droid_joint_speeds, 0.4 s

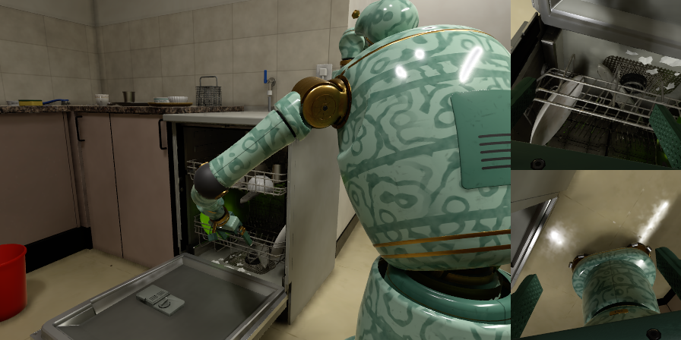R joints 151 13 -88 103 -94 112 -126, 475 4 726, 0 0 -100, 0 -100 0, 110. L joints 42 53 -37 73 108 -51 132, 583 370 241, 34 -47 -81, 74 67 -8, 110. Torso joints 31. Camera -500 536 743, 95 -21 -21, -21 -98 0

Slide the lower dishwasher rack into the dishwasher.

done
